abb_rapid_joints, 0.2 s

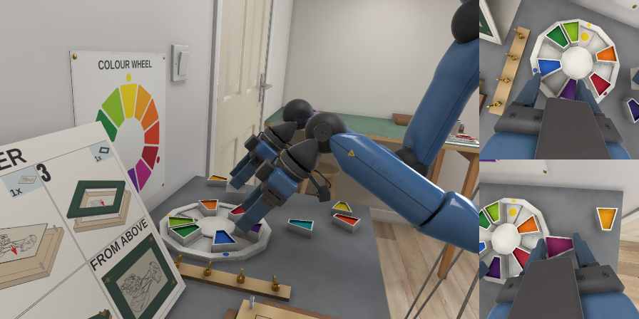R joints -2 8 109 0 -79 0, 605 -199 870, 62 2 -79, 4 -100 0, 55. L joints -28 13 103 -13 -84 20, 578 4 871, 58 -5 -82, -11 -99 -1, 70. Torso joints 624. Base. Camera 606 625 1182, -1 -95 -30, -100 -2 7
T_ROB_R: MoveAbsJ [-1.8,8.2,109.1,0.0,-79.2,-0.4], vmax, fine, tool0;
T_ROB_R: g_MoveTo 55.1;
T_ROB_L: MoveAbsJ [-28.3,13.4,103.4,-13.2,-83.7,19.7], vmax, fine, tool0;
T_ROB_L: g_MoveTo 70.1;
Set_torso [623.6];
Set_base [0.0,0.0,0.0];

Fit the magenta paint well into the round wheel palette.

T_ROB_R: MoveAbsJ [-0.3,8.0,109.3,6.5,-79.8,-9.8], vmax, fine, tool0;
T_ROB_R: g_MoveTo 44.1;
T_ROB_L: MoveAbsJ [-27.5,10.2,107.4,-7.2,-82.6,10.6], vmax, fine, tool0;
Set_base [0.1,0.1,0.0];
